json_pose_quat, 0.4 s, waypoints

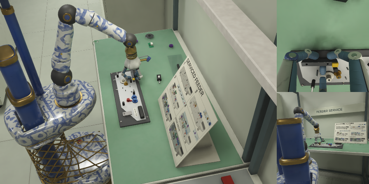R 417 -158 11, 2 -2 -100, -81 -59 0, 28, tips 0 -20 133, 18 10 132, -22 13 131. Base. Camera -229 -1307 1093, 37 64 -67, 83 -55 -7
{"arm": {"position": [0.417, -0.158, 0.011], "rotation": [0.006, 0.891, -0.454, 0.013], "gripper": 0.028, "thumb": [0.000, -0.020, 0.133], "index": [0.018, 0.010, 0.132], "middle": [-0.022, 0.013, 0.131]}, "base": [0.000, 0.000, 0.000]}

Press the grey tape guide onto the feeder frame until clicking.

{"arm": {"position": [0.417, -0.155, 0.028], "rotation": [0.006, 0.894, -0.448, 0.010], "gripper": 0.031, "middle": [-0.026, 0.015, 0.134]}, "base": [0.001, 0.000, 0.000]}
